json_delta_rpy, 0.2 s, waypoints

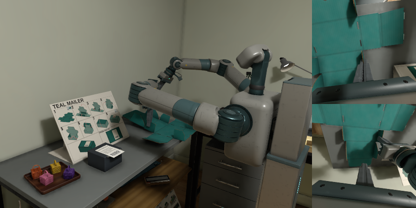R 750 -132 999, 42 32 -85, -16 95 27, 0. L 680 -13 833, 5 1 -100, -17 99 0, 2. Camera -251 1096 1369, 60 -75 -27, -77 -63 5

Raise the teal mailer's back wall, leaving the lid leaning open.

{"right": {"position": {"x": -4.9, "y": 2.7, "z": 3.2}, "rotation": {"roll": 0.0, "pitch": 0.1, "yaw": 0.0}}, "left": {"position": {"x": -8.7, "y": -1.1, "z": 5.6}, "rotation": {"roll": 1.9, "pitch": -9.8, "yaw": -0.2}, "grip": 0.00}}
